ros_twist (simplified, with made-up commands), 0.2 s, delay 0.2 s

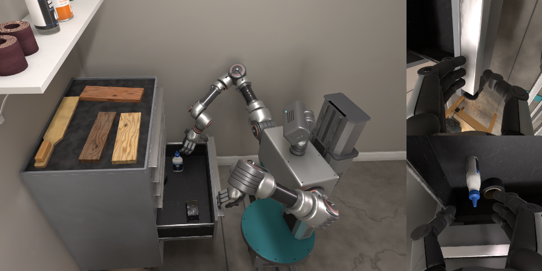R 457 -479 576, 49 -10 -86, 21 98 0, 66, tips 0 -42 145, 23 40 146, 0 41 146, -23 40 146. L 354 -34 563, 52 -12 -85, -83 18 -53, 29, tips 0 25 145, 23 -23 146, 0 -22 146, -23 -23 146. Base. Camera 702 728 1770, -21 -71 -67, -96 27 2

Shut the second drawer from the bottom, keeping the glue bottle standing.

right_twist: {linear: {x: -0.070, y: 0.018, z: 0.107}, angular: {x: 0.00, y: 0.00, z: 0.00}}
right_gripper: {position: 0.066}
right_thumb: {thumb_x: 0.000, thumb_y: 0.000, thumb_z: 0.000}
right_index: {index_x: 0.000, index_y: 0.000, index_z: 0.000}
right_middle: {middle_x: 0.000, middle_y: 0.000, middle_z: 0.000}
right_ring: {ring_x: 0.000, ring_y: 0.000, ring_z: 0.000}
left_twist: {linear: {x: 0.000, y: 0.000, z: 0.000}, angular: {x: 0.00, y: 0.00, z: 0.00}}
left_gripper: {position: 0.029}
left_thumb: {thumb_x: 0.000, thumb_y: 0.000, thumb_z: 0.000}
left_index: {index_x: 0.000, index_y: 0.000, index_z: 0.000}
left_middle: {middle_x: 0.000, middle_y: 0.000, middle_z: 0.000}
left_ring: {ring_x: 0.000, ring_y: 0.000, ring_z: 0.000}
cmd_vel: {linear: {x: 0.000, y: 0.000}, angular: {z: 0.00}}
